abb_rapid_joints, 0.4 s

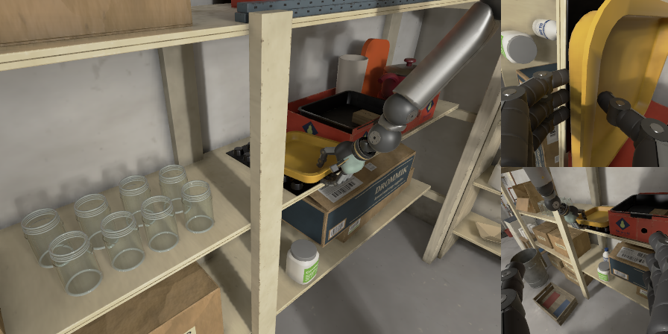R joints 45 45 -18 115 -65 31 165, 484 -59 1260, -1 99 -17, 99 -1 -13, 126, tips 0 -75 145, 23 74 147, 0 74 147, -23 74 147. L joints 136 4 135 131 17 -31 16, 446 563 1049, 48 48 -73, 52 52 68, 29, tips 0 23 145, 23 -23 147, 0 -23 147, -23 -23 147. Torso joints 786. Camera -403 717 1568, 85 8 -52, 8 -100 -1
T_ROB_R: MoveAbsJ [45.1,45.1,-18.1,114.7,-64.7,31.0,164.9], vmax, fine, tool0;
T_ROB_R: g_MoveTo 126.1;
T_ROB_R: Set_thumb [0.0,-75.3,145.1];
T_ROB_R: Set_index [23.0,73.6,146.7];
T_ROB_R: Set_middle [0.0,73.6,146.7];
T_ROB_R: Set_ring [-23.0,73.6,146.7];
T_ROB_L: MoveAbsJ [136.1,3.8,135.3,131.3,17.4,-30.6,15.6], vmax, fine, tool0;
T_ROB_L: g_MoveTo 28.6;
T_ROB_L: Set_thumb [0.0,23.3,145.1];
T_ROB_L: Set_index [23.0,-22.7,147.4];
T_ROB_L: Set_middle [0.0,-23.1,147.3];
T_ROB_L: Set_ring [-23.0,-22.7,146.5];
Set_torso [785.8];

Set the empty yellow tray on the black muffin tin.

T_ROB_R: MoveAbsJ [45.1,45.1,-18.1,114.8,-64.7,31.0,165.0], vmax, fine, tool0;
T_ROB_L: MoveAbsJ [130.8,3.5,131.8,122.5,21.5,-25.8,18.5], vmax, fine, tool0;
T_ROB_L: g_MoveTo 28.5;
T_ROB_L: Set_thumb [0.0,23.9,145.2];
T_ROB_L: Set_index [23.0,-21.6,146.3];
T_ROB_L: Set_middle [0.0,-21.9,146.3];
T_ROB_L: Set_ring [-23.0,-22.2,146.4];
